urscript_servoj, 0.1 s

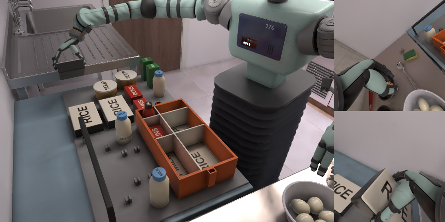R joints 56 76 -48 53 126 -54 17, 618 -521 178, 14 42 -90, 96 -27 3, 81, tips 12 -18 99, 18 95 101, 4 94 103. L joints 85 109 -79 121 94 -60 62, 460 401 251, 0 0 -100, -100 -9 0, 19, tips 13 -23 105, 18 -55 105, 3 -56 105. Torso joints 251. Base. Camera 937 476 649, -52 -62 -59, -77 64 0
servoj([0.9850, 1.3190, -0.8348, 0.9305, 2.1964, -0.9418, 0.2966]) # right
rq_move(0) # right
set_thumb([0.012, -0.018, 0.099]) # right
set_index([0.018, 0.095, 0.101]) # right
set_middle([0.004, 0.094, 0.103]) # right
servoj([1.4784, 1.8972, -1.3850, 2.1070, 1.6456, -1.0465, 1.0868]) # left
rq_move(194) # left
set_thumb([0.013, -0.023, 0.105]) # left
set_index([0.018, -0.055, 0.105]) # left
set_middle([0.003, -0.056, 0.105]) # left
set_torso([0.251])
set_base([0.000, 0.000, 0.0000])

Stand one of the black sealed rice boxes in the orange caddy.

servoj([1.0651, 1.3710, -0.8571, 0.9647, 2.2016, -1.0196, 0.3832]) # right
set_thumb([0.013, 0.007, 0.105]) # right
set_index([0.018, 0.073, 0.106]) # right
set_middle([0.004, 0.081, 0.104]) # right
servoj([1.4774, 1.8975, -1.3859, 2.1069, 1.6446, -1.0447, 1.0860]) # left
rq_move(193) # left
set_thumb([0.013, -0.024, 0.105]) # left
